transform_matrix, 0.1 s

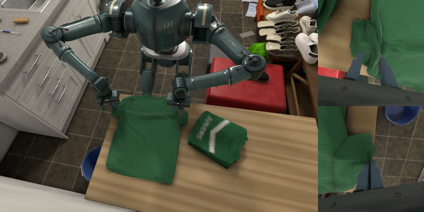R 405 -215 852, 1 1 -100, 30 -95 -1, 2. L 387 149 879, 1 0 -100, 2 -100 0, 33. Base. Camera 837 200 1738, -46 -16 -87, -19 98 -8
right matrix: 0.953 0.304 0.006 0.405 0.304 -0.953 0.010 -0.215 0.009 -0.008 -1.000 0.852; gripper: 0.002
left matrix: 1.000 0.022 0.009 0.387 0.022 -1.000 -0.003 0.149 0.009 0.003 -1.000 0.879; gripper: 0.033
base: 0.000 0.000 0.000

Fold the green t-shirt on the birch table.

right matrix: 0.953 0.304 0.006 0.404 0.304 -0.953 0.010 -0.215 0.009 -0.007 -1.000 0.852; gripper: 0.000
left matrix: 1.000 0.021 0.001 0.390 0.021 -1.000 -0.006 0.157 0.000 0.006 -1.000 0.894; gripper: 0.036
